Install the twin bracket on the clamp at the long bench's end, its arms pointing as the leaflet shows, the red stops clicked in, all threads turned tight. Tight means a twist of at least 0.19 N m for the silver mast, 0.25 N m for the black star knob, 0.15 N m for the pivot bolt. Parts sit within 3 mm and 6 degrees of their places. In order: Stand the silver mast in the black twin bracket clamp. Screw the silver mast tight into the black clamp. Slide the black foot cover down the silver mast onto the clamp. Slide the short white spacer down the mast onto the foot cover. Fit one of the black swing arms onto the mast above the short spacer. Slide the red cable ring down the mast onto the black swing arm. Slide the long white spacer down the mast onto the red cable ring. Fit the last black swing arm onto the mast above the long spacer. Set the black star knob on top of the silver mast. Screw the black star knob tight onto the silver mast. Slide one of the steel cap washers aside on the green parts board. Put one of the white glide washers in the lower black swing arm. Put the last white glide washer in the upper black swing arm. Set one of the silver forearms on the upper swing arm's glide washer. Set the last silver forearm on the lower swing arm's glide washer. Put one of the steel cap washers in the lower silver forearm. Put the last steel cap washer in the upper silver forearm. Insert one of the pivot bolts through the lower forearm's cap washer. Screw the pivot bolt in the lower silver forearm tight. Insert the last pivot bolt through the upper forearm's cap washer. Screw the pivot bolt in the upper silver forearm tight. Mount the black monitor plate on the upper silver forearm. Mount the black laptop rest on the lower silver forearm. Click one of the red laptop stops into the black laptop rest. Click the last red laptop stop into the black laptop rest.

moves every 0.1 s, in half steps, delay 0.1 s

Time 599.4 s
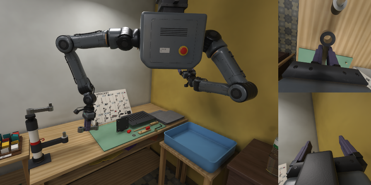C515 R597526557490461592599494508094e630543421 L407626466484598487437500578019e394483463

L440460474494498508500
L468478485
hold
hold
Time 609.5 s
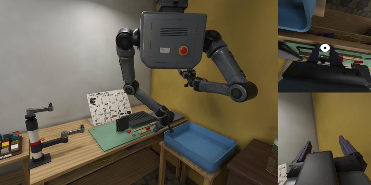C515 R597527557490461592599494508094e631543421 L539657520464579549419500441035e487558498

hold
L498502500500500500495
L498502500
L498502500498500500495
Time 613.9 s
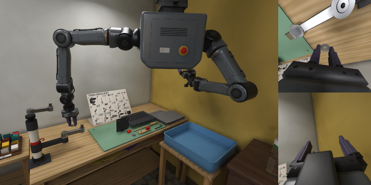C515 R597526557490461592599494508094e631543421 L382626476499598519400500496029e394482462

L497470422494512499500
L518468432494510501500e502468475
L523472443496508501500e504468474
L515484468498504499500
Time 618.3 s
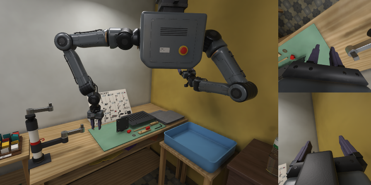C515 R597526557490461592599494508094e630543421 L432626467498600506400498507035e394489465

L592534549498514499500
L592534547498524499500
L594532547498530500500
L594532549498532500500e540578562
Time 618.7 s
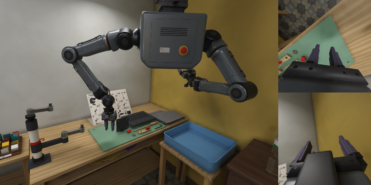C515 R597526557490461592599494508094e630543421 L452634477499600504402499518035e398506474

L592532549496534499500e547576567
L592530549496534499500e555572565
L592530547498534500500e563570563
L592530547498532500500e571568561
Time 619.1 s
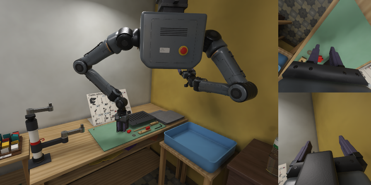C515 R597526557490461592599494508094e630543421 L473640488500600502409499542035e409523488

L583528544496530501500e571558553
L568522535496524501500e564544542
L540512519498514500500
hold
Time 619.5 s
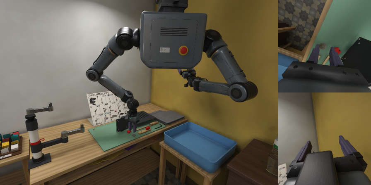C515 R597526557490461592599494508094e630543421 L493647498500600500422500562035e425536500

L498500499
hold
hold
hold
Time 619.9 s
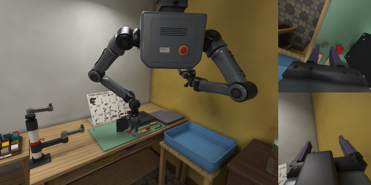C515 R597526557490461592599494508094e631543421 L493647498500600500422500563035e425536500

hold
L500520500
L500540500
L500540500
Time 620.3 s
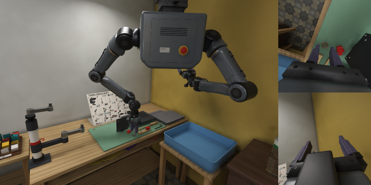C515 R597526557490461592599494508094e631543421 L493651498500600500422500563035e427538500

L498532500502500500500
L498522500
L500516498
L500508500
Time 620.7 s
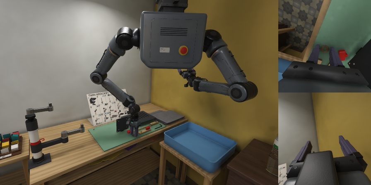C515 R597526557490461592599494508094e631543421 L493656498500600500422500563035e429540500

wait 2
L500502502500500500495
hold
L500500502500500500495
hold
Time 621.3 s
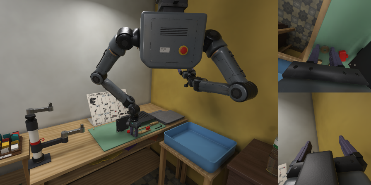C515 R597527557490461592599494508094e630543421 L493657498500600500422500563035e429540500

L500500500500500500495
L500502498500500500495
hold
L500500500500500500495
hold
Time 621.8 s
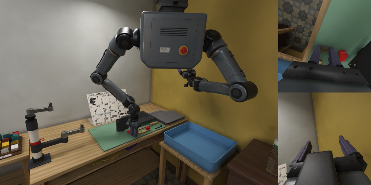C515 R597526557490461592599494508094e631543421 L493657498500600500422500563029e429540500

hold
hold
L500500500500500500495
L500500500500500500504
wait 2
L496478499
L484454496e469474501
L454444489e447454493
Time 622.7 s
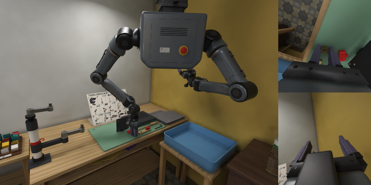C515 R597526557490461592599494508094e631543421 L492654498500600500422500563028e426538500

L426446483e431440478
L410448479e425430465
L408450479e428424458
L408450479e433418453
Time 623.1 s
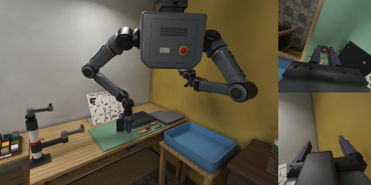C515 R597527557490461592599494508094e631543421 L478643495500600500422500563028e414527495

L408450477e440416447
L406450478e448414439
L406450478e455410435
L408450479
